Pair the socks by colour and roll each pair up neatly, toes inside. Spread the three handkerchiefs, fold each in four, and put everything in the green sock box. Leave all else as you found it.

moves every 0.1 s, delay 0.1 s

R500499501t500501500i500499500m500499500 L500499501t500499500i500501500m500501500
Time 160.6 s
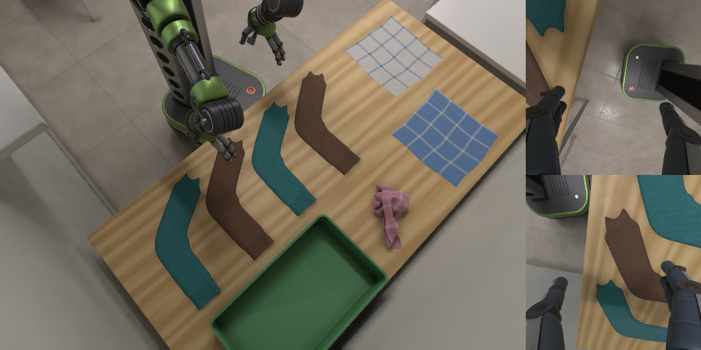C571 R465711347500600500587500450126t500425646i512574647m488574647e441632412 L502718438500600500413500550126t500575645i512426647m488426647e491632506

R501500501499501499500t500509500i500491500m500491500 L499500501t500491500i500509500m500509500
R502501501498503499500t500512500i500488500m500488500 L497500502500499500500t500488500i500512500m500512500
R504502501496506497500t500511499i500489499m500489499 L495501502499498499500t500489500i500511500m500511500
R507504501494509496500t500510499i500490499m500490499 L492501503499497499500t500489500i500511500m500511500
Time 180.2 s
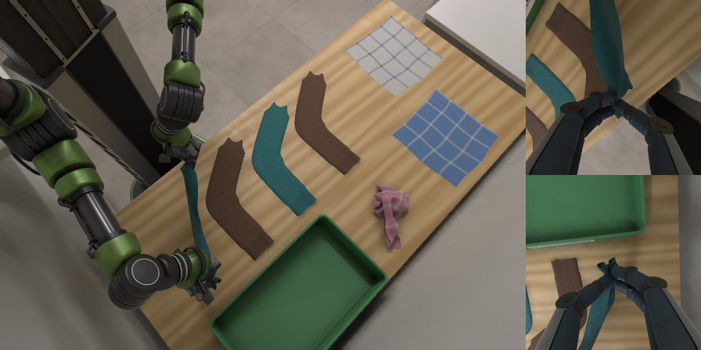C571 R470702255516597483426500433000t500493645i512505646m488507647e397636321 L453702334517597483403519514000t500508644i512496646m488496646e457635426

hold
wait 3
B501504500
B504513500
B508527500
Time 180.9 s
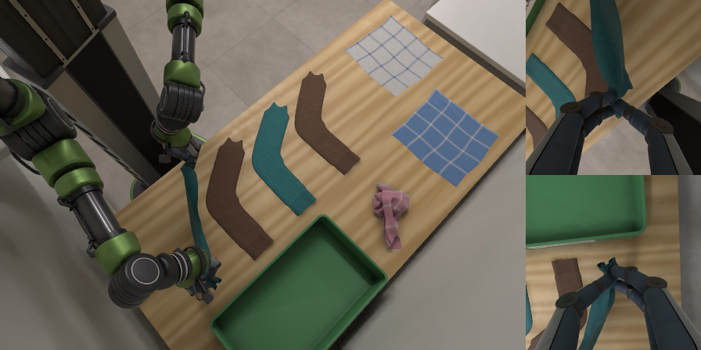C571 R470702256516597483426500433000t500493645i512505646m488507647e397636322 L453702334517597483403519514000t500508644i512496646m488496646e457635426

B512540499
B515551499
B517558499
B518561499
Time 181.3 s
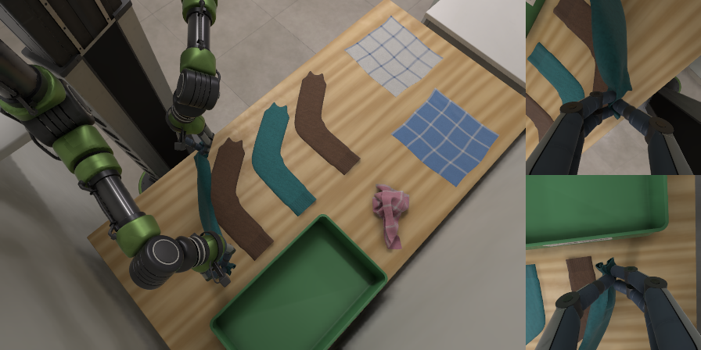C571 R484702268516597483426501433000t500493645i512505646m488507647e413636337 L466702346517597483403519514000t500508644i512496646m488496646e473635442

B517559499
B515552499
B513543500
B510531500
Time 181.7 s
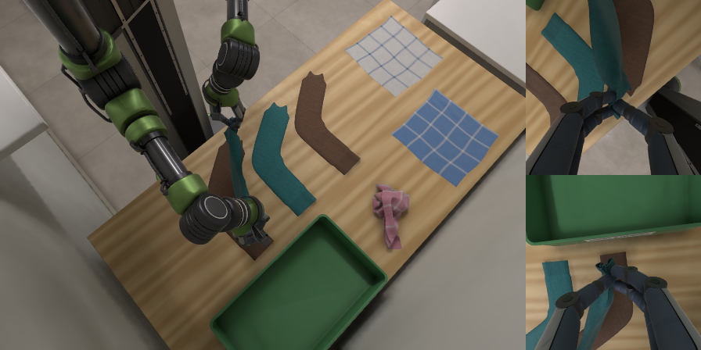C571 R502702286516597482426500433000t500493645i512505646m488507647e430636353 L485702364516597482403519514000t500508644i512496646m488496646e490635458

B505517500
hold
hold
hold
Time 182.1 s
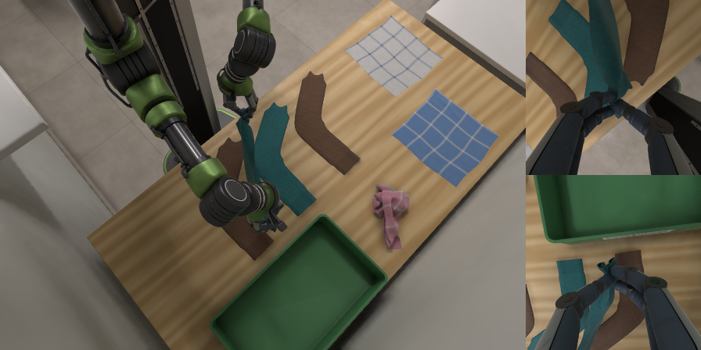C571 R507702290516597482426500433000t500493645i512505646m488507647e433636357 L489702368516597483403519514000t500508644i512496646m488496646e493635460

hold
hold
hold
hold
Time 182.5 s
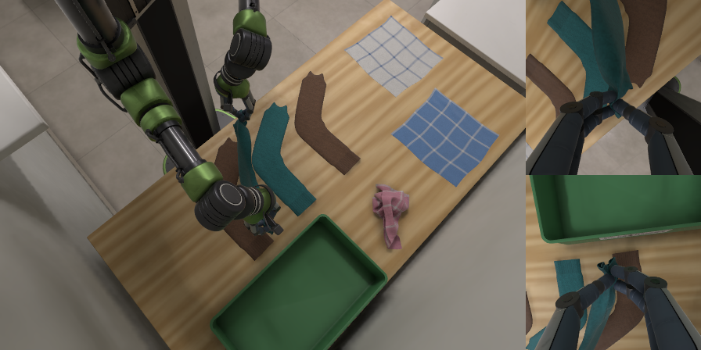C571 R506702290516597483426501433000t500493645i512505646m488507647e433636356 L488702367517597483403519514000t500508644i512496646m488496646e493635461

hold
hold
hold
hold
